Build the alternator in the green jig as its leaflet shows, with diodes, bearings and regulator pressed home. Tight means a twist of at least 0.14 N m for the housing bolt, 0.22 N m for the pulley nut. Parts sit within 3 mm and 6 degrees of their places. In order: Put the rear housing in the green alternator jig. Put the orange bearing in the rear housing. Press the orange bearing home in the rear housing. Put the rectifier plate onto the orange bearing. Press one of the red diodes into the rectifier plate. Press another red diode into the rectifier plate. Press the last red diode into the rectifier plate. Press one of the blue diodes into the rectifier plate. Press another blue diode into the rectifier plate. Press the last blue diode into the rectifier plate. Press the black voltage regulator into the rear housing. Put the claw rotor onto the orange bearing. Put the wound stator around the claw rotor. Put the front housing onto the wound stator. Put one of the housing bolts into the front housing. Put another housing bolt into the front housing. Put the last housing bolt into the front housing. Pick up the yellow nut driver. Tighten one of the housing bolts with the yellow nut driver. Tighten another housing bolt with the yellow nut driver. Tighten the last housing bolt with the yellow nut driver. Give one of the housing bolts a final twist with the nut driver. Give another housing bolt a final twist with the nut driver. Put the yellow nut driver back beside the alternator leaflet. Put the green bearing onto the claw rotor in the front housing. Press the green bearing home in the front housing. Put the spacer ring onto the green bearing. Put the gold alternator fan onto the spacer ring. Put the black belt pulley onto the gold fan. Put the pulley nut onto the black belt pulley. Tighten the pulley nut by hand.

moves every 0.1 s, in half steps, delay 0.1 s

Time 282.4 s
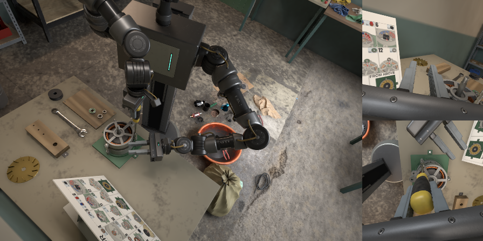C554 R488673375499600500482500402029e447573418 L484697348401500485485500599024e611672359

R500498500500376500500
R500500500500376500500e497500500
R500500500500378500500e496502498
R501500502500386500500e495502496
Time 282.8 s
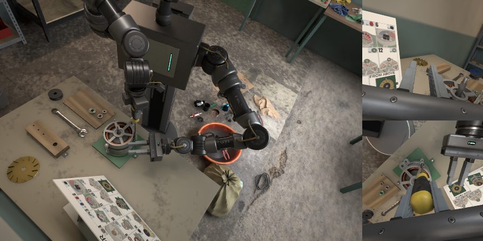C554 R488673374499600499564500423029e446573418 L484697348401500485485500599024e611672359

R500500500500424500500
R500502500500470500500
R500504500
R500506500
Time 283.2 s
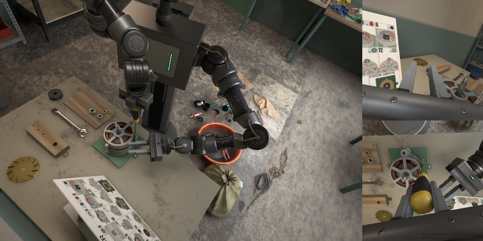C554 R488674374500600499591500459029e446573418 L484697348401500485485500599024e611672359

R498508501
R498508501
hold
hold
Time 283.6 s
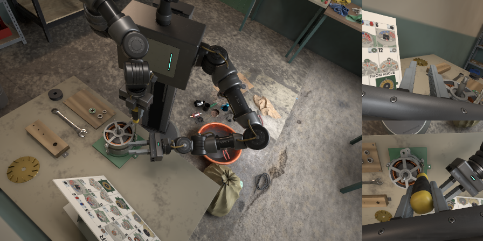C554 R488674374500600498591500459029e446573417 L484696348401500485485500599024e611672359

R500508500
hold
hold
R498502501
R498496501
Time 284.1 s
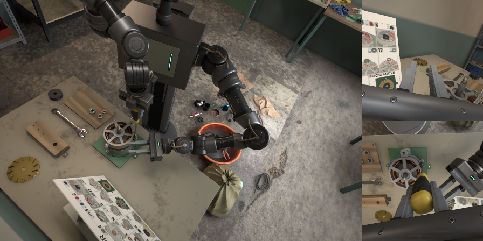C554 R488674374499600499591500459029e446573417 L484697348401500485485500599024e611672359

R500494500
R500492500500498500500
R500494500500486500500
R502496499500476500500
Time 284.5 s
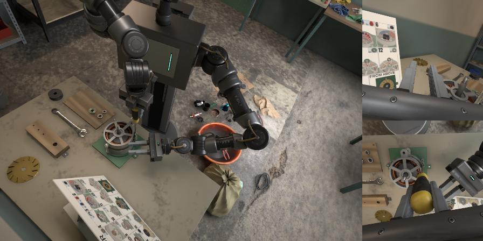C554 R488673374500600499593500462029e446573418 L484696348401500485485500599024e611672359

R502500499500480500500
R502502499
R500504500
R500506500
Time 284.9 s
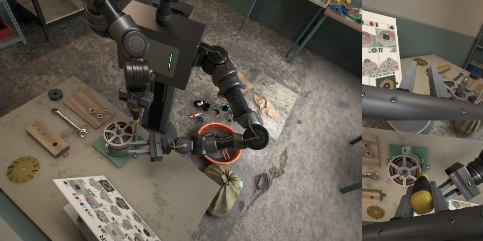C554 R489674374500600499596500470029e446573418 L484697348401500485485500599024e611672359

R498508501
R498508501
hold
hold
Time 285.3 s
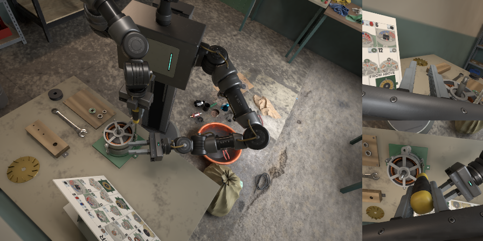C554 R489674374500600498596500470029e446573417 L484696348401500485485500599024e611672359

R500504500501504502500
R498500501501508502500
R500492503500514500500
R500484503500516500500
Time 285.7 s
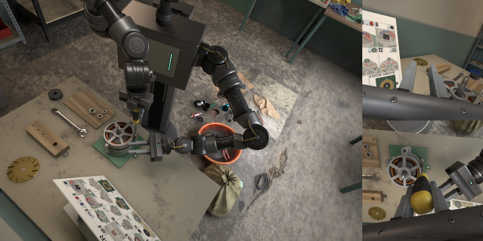C554 R489674374499600499594500465029e446573418 L484697348401500485485500599024e611672359

R503482500500514500500
R506484498500508500500
R514486495
R517486493
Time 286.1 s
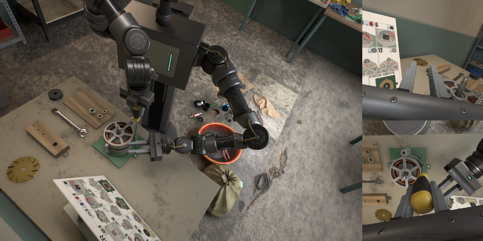C554 R490671374499600499591500459029e447573418 L484696348401500485485500599024e611672359

R515488494
R510492497
hold
R500498500
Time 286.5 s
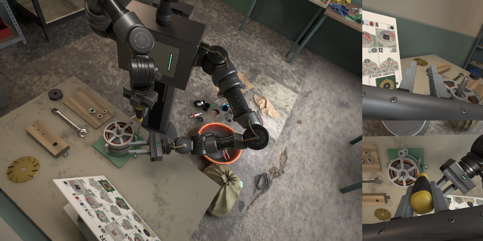C554 R492669373499600499591500459029e449573419 L484696348401500485485500599024e611672359

hold
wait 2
R497500502
R494502505500502500500
R489506505
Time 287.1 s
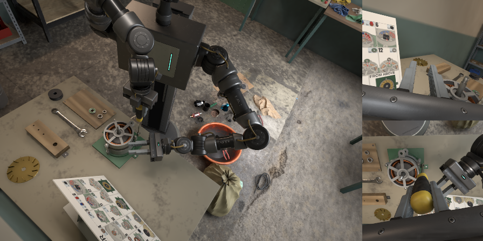C554 R492669373499600499591500459029e448572419 L484697348401500485485500599024e611672359

R486508508
R486508508500502500500
R488508507
R492506503
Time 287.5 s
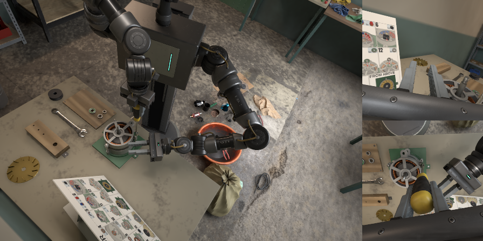C554 R489671375499600499591500458029e446572419 L484697348401500485485500599024e611672359

R496506501
R500504500
R500504500
hold
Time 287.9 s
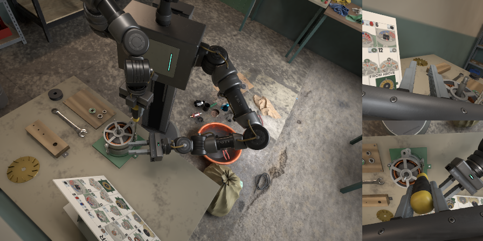C554 R489672374499600499591500458029e446573418 L484697348401500485485500599024e611672359

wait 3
R501500502
hold
R501504502
R498506501
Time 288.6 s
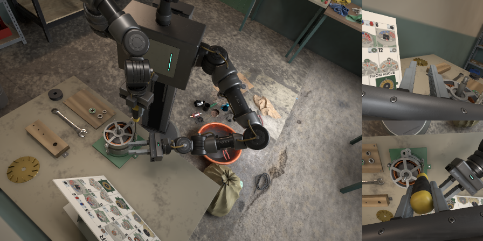C554 R489673375499600499591500458029e446573418 L484697348401500485485500599024e611672359

R498508501
R500506500
R501504502
hold
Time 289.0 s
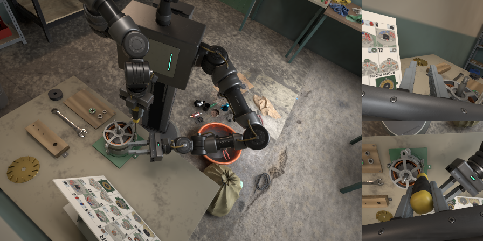C554 R489674375499600499591500458029e446574417 L484697348401500485485500599024e611672359

hold
hold
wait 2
R500500500500550500500
R500500500500598500500
